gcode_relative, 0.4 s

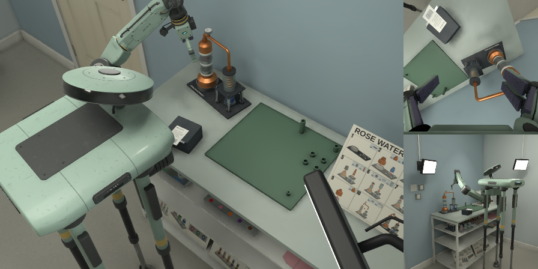R 600 207 356, 18 -9 -98, 50 86 2, 120. Base. Camera -257 -909 1442, 41 53 -75, 74 -67 -7

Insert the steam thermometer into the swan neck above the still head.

G91 G1 X-2.0 Y-0.6 Z0.0
